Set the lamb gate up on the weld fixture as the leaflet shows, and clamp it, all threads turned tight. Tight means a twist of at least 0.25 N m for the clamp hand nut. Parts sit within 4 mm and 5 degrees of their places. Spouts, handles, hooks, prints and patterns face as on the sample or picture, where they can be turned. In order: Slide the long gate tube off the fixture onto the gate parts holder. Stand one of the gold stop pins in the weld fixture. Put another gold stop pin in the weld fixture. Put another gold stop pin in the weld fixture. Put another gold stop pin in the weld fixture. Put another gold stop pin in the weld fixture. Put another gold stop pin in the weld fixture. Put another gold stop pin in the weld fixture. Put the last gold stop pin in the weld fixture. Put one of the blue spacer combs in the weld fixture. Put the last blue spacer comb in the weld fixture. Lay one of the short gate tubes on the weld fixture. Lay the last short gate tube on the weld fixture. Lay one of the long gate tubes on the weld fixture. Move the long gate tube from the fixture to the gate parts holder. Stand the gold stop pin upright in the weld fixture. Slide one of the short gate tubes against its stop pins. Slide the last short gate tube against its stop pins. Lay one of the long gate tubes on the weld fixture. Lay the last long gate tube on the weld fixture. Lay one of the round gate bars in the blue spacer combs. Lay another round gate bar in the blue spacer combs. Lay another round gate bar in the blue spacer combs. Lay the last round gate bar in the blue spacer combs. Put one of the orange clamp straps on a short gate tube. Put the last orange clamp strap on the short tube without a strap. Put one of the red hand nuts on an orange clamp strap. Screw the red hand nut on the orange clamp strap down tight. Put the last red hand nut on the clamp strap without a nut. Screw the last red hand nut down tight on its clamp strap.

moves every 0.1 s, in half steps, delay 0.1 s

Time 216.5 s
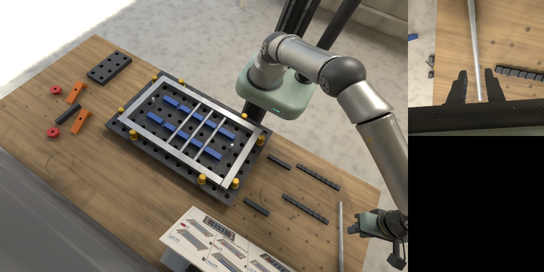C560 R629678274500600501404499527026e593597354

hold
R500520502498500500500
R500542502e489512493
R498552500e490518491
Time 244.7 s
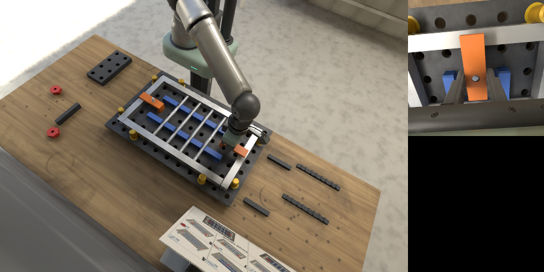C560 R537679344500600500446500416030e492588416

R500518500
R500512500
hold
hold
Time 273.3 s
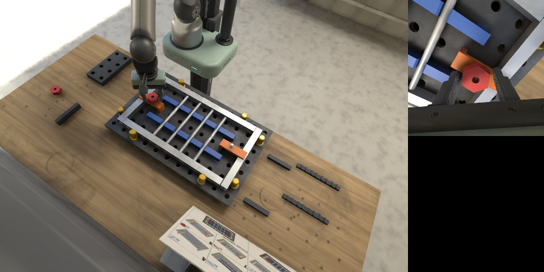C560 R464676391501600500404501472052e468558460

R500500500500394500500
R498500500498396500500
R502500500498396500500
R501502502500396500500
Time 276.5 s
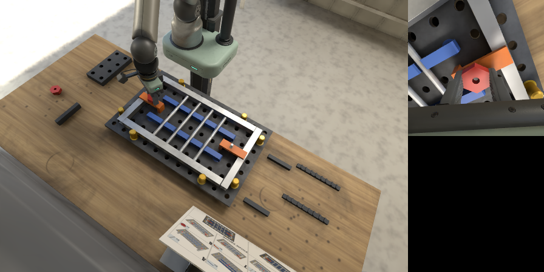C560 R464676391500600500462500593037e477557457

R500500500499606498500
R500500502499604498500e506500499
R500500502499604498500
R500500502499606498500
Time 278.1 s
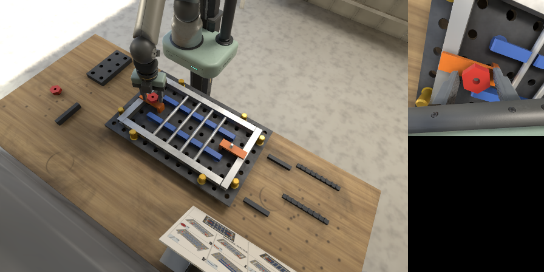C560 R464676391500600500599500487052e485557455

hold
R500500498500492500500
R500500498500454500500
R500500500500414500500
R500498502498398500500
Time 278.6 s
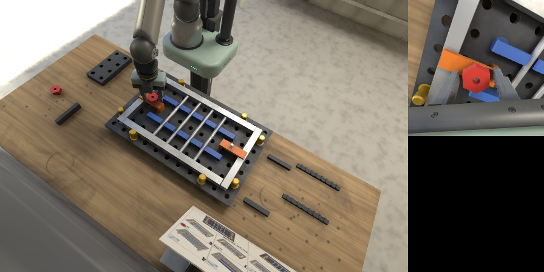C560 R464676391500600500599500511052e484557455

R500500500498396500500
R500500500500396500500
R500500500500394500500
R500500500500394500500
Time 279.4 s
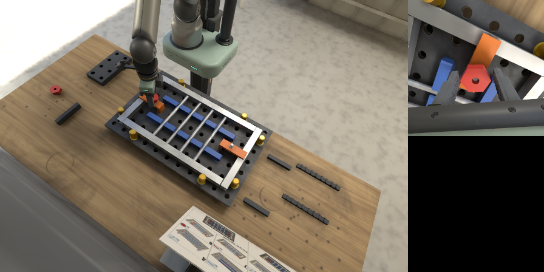C560 R464676391501600500485500599052e476557458

R498500500500396500500
R500500500500396502500
R500500500500394500500
R500500500500396500500
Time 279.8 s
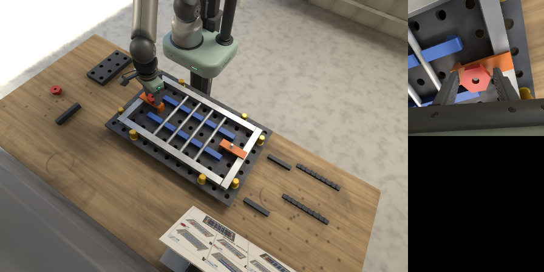C560 R464676391500600500419501558052e472557459

R500502500500396500500
R502500500500394500500
R500500500500394500500
R500500500498396500500e472506508
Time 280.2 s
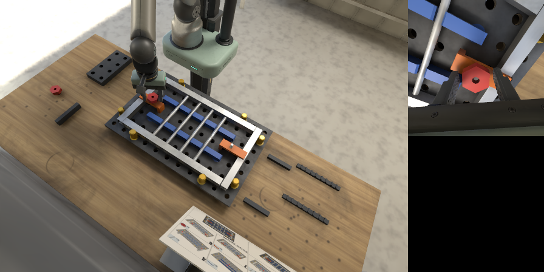C560 R464676391501600500402501481052e468558460

R500500500498396500500
R500500500500396502500
R500500500500394502500
R500500500500396500500
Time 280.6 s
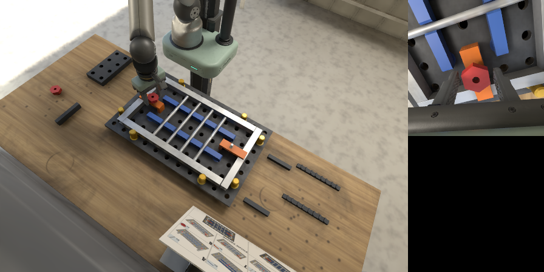C560 R464676391500600500446500416052e462560461

R500500500500396500500
R500500500498396500500e459514507
R500502500500404500500
R498500500500440500500
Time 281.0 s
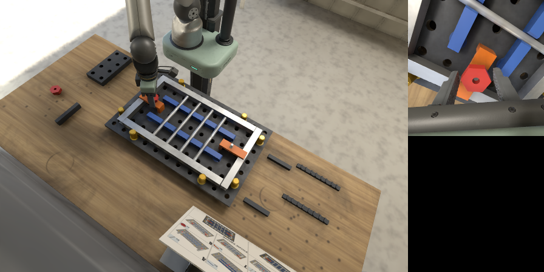C560 R464676391501600500522500402052e453562462

hold
R501500502500498500500
R500502502500500500460
R500500500500500500460
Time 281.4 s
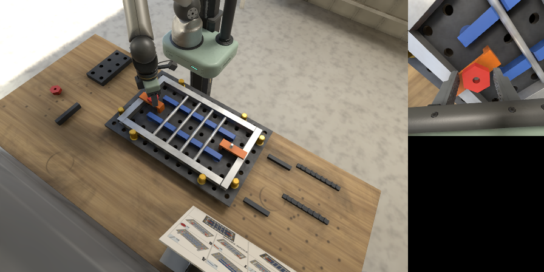C560 R464676391501600500539500408049e453563463

R498500501500500500463
hold
R500500502500508500500
R500500502500544500500
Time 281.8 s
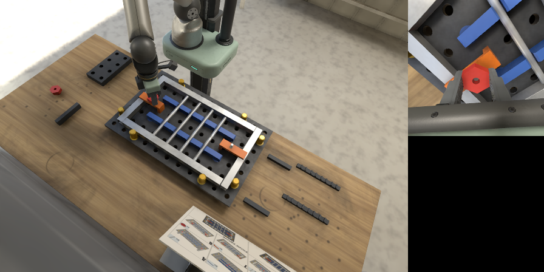C560 R464676391501600500537499407037e453563463

R500500502500582500500
R500500502500598498500
R500500502500604498500
R500500502502604499500
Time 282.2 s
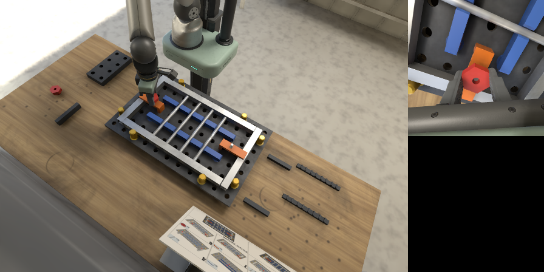C560 R464676391500600500470500405037e460560461

R500500502500602498500
R500500502500602498500
R500500502502602499500
R500500502502602499500
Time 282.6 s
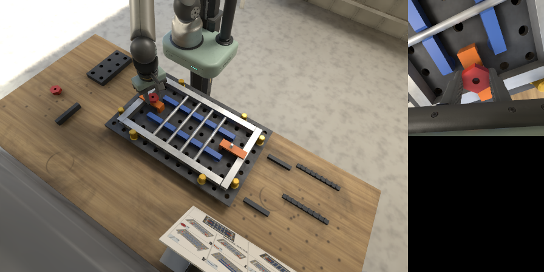C560 R464676391500600499412500453037e467558460

R500500502500602498500
R500500502500602498500
R500500502500602498500
R500500502500602498500
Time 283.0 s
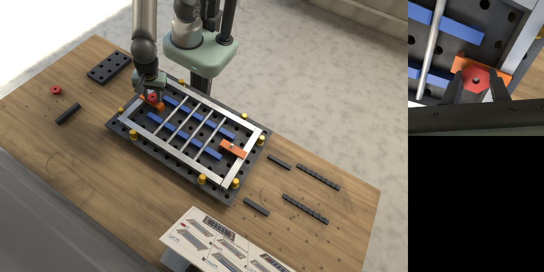C560 R464676391500600500404500528037e472557459

R500500502501602496500
R500500502501602496500
R500500502500602498500
R500500502500600498500
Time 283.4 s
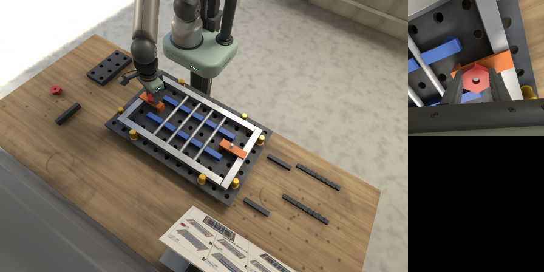C560 R464676391500600500451500587037e476557457

R500500502499602498500e508500500
R500500500499602498500
R500500500499602498500
R500500500499602498500
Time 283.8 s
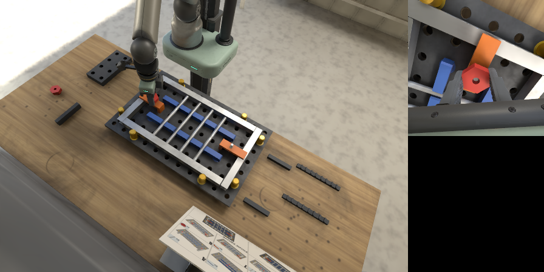C560 R464676391500600501527500596037e479557457

R500500500499598498500
R500500500499586498500
R500500500499572498500
R500500500499564498500
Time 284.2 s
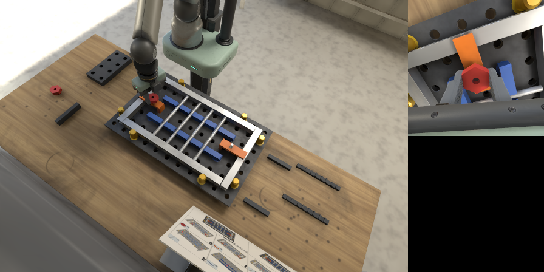C560 R464676391500600501580499560037e482557456

R500500500498560500500
R500500500500540500500
R500500500500518500500
hold
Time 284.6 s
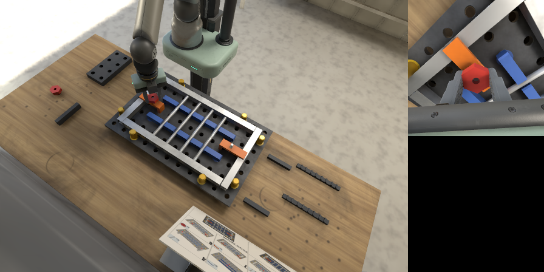C560 R464676391500600500592500538037e483557455

hold
R500500500500508500515
hold
hold
hold
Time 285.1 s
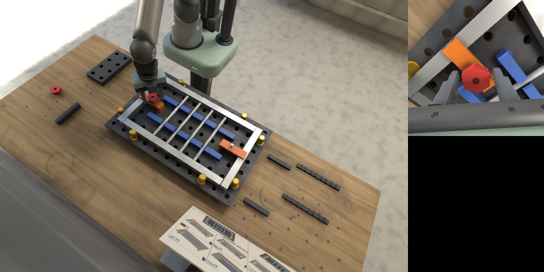C560 R464676391501600500593500536052e483557455

R500486500
R498460501
R487448503500494500500
R466456506500484500500
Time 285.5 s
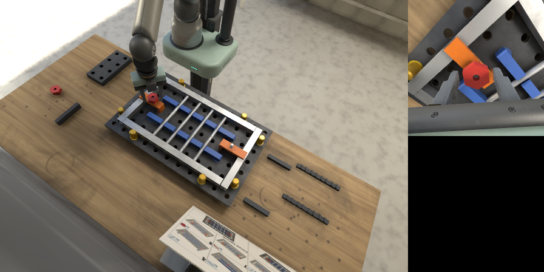C560 R463671391500600500593500536052e484555460

R442474511500474500500
R423490515500468500500
R414502515500464500500
R410506514500464500500
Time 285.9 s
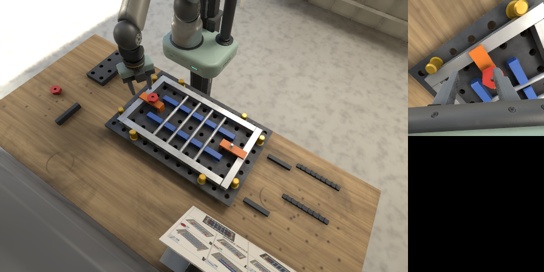C560 R449666394501600500584500554052e479555461

R412508517500464500500
R410506516500464500500
R410506516500464502500
R412506517500464502500
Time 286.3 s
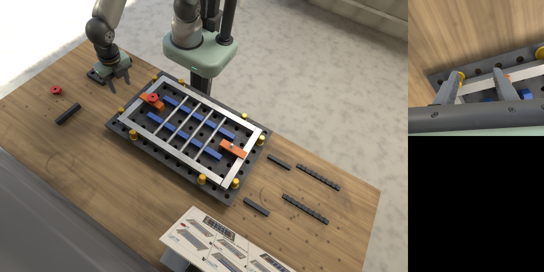C560 R429667397501600500566500575052e471558459

R412506517500464500500
R410506516500464500500
R410506516500464502500e447520498
R412506517500464502500
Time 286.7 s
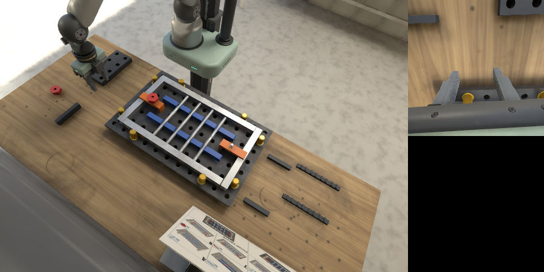C560 R410669401501600500543500590052e460562457

R412506517500464500500
R412506517500464500500
R412506517500466502500
R410506516500466502500
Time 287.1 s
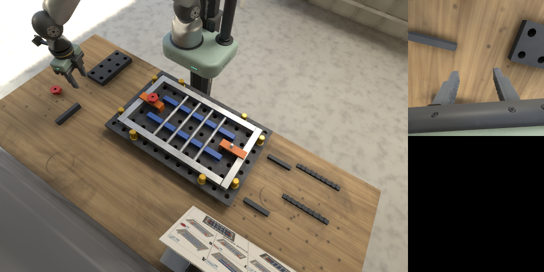C560 R390670405501600500516500599052e448568457

R412508515500464500500
R412510517500464500500
R416518517500464502500
R423534513500464502500
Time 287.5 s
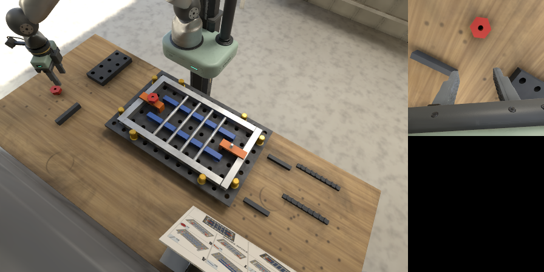C560 R370672409501600500489500599052e435577457

R440546509500468500500
R466552506500474500500
R487538503500484502500
R496518499500494502500
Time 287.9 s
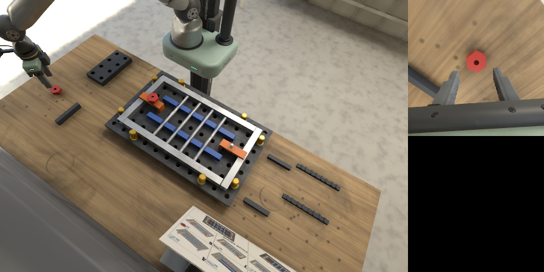C560 R359682411501600500467500594052e427585456

R500504500
hold
hold
R502516500
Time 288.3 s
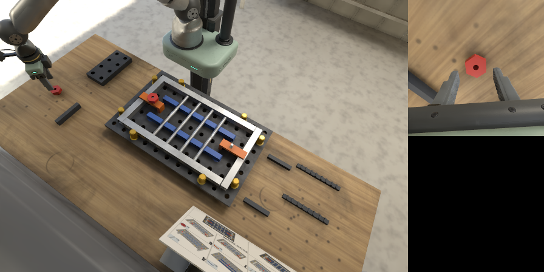C560 R359683410500600500466500594052e427585456

R502534500
R502542500
R502538500
R500532500
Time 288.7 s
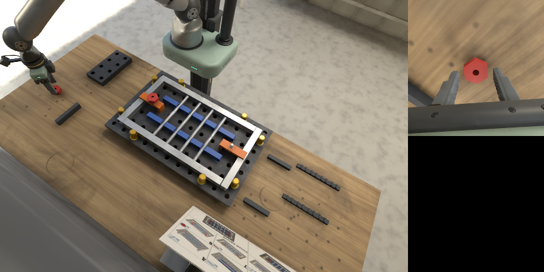C560 R360691411500600500466500594052e425588455

R500528500
R500516500
hold
hold
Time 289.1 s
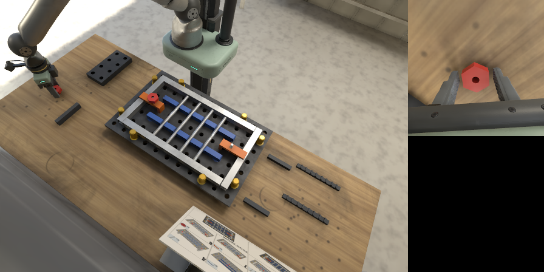C560 R360695411500600500466500594052e424590454

R500500500500500500460
R500500500500500500460
R500500500500500500460
R500500500500500500490
R500484498500498500490
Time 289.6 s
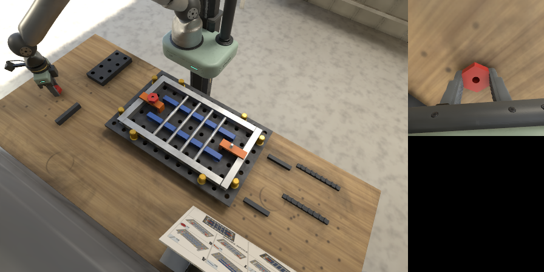C560 R360695411500600500466500594037e424590454

R502456499500496500490
R516434493500488500500
R538426486500476500500
R563438478500466500500
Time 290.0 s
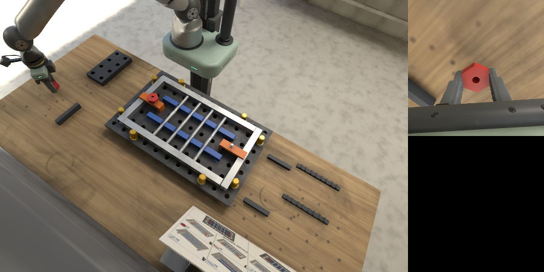C560 R362684409500600500459500591037e429583456

R581456469500464500500
R590476465500464500500e543458508
R594488464500464500500e539466507
R596492467500464500500
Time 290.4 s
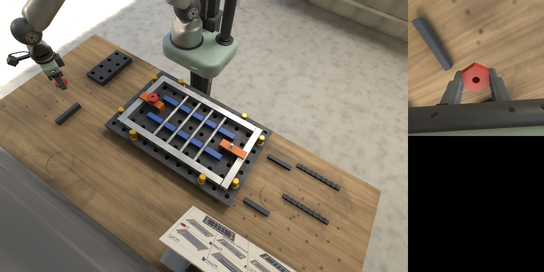C560 R380676403500600500436500577037e439573458

R594492464500464500500
R594492464500464498500
R594492464500464498500
R594492464500462500500
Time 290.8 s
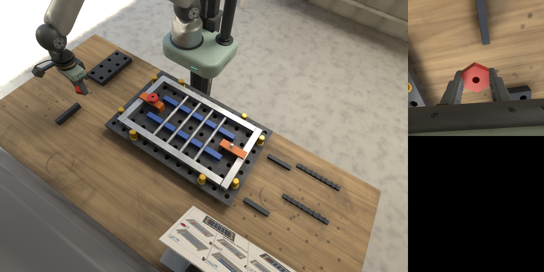C560 R401674395500600500417500556037e448568457

R594492464500464500500
R596492465500464500500
R596494465500464500500
R594492464500464500500
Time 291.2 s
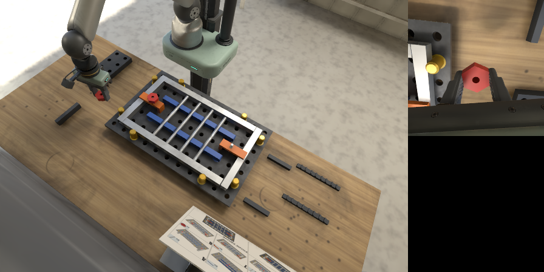C560 R423673387499600500405500530037e456564456

R594492464500464498500
R594492464500464498500
R594494466500464500500
R594492464500464500500
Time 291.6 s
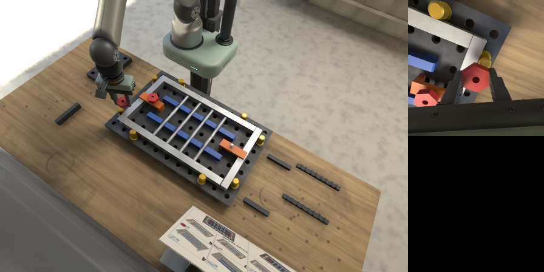C560 R444671379500600500400500502037e462563453

R594492464500464500500
R594494464500464500500
R596492465500464500500e514508476
R594492464500464500500
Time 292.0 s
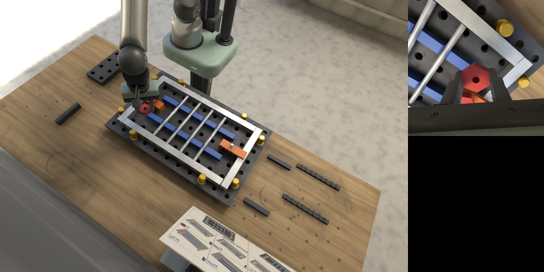C560 R465670371500600500403500474037e466564448

R593492464500464498500
R594492464500464498500
R594492464498464500500
R596494465498464500500
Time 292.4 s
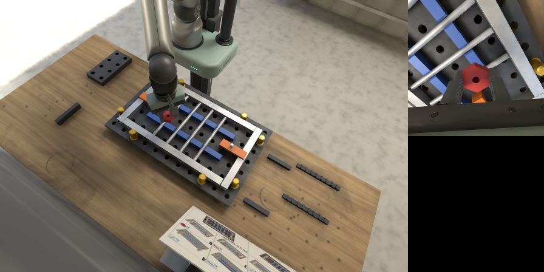C560 R486668363500600500414500449037e470567441

R594494466500464500500
R594492464500464500500
R594492464500464500500
R594492464500464500500
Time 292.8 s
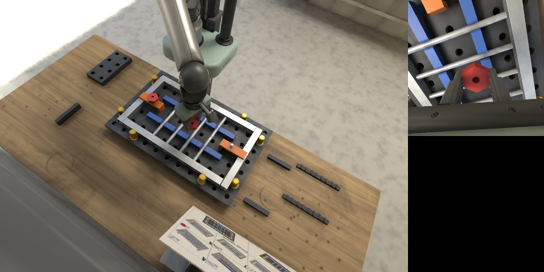C560 R507666355500600500432500427037e477573432

R594492464498464500500
R594494464498464500500
R592498466500464500500
R574510472500468500500
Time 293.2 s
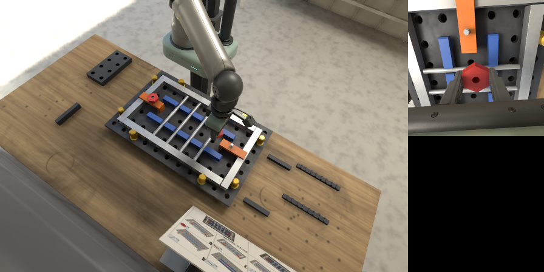C560 R528665348500600500455500411037e486581422

R549526483498476500500
R525528491498486500500
R507514497500494500500
R500502500
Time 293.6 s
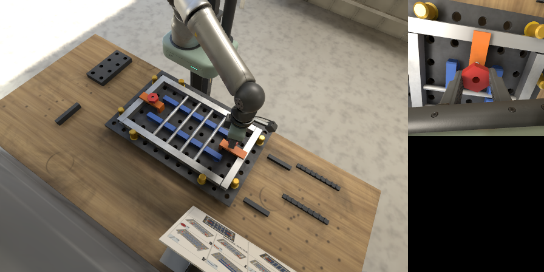C560 R538669344500600500470500405037e490586417

hold
hold
R498502500501500502500
R496504499503500503500
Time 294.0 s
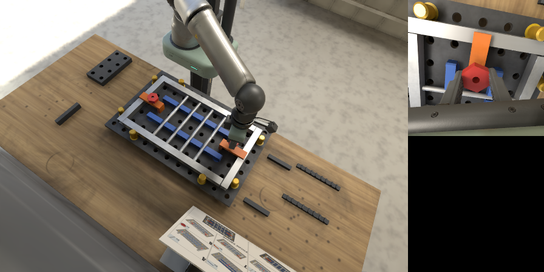C560 R537669344499600500470500405037e490586417

R498510500503500503500
R498512500
R500516500
R500516500
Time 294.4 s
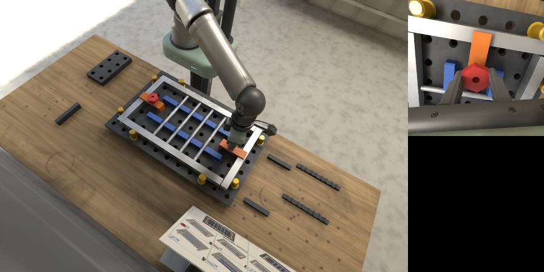C560 R537672344498600501470501405037e491588416

R500518500
R500516500500508500500
R500510500500544502500e504500499
R498506500500582502500
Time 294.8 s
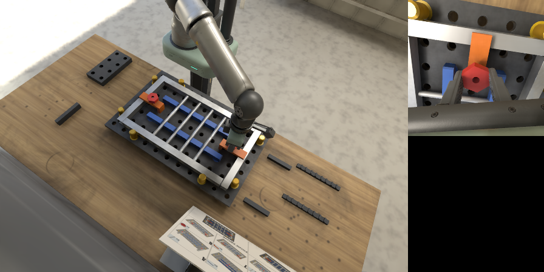C560 R537675344498600501457501410037e491588415

R498506500500600502500
R498506500499604504500
R498506500497604503500
R498506500497606505500
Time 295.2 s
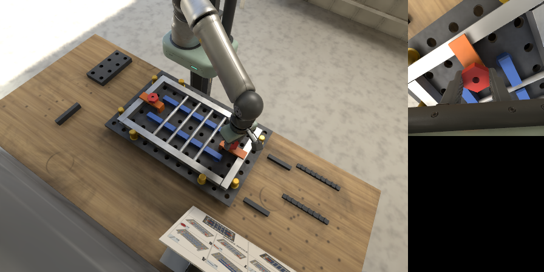C560 R537675344500600502406500465037e496586417

R498506500499606506500
R498506500499606506500
R498504500499604506500
R498504500499604506500
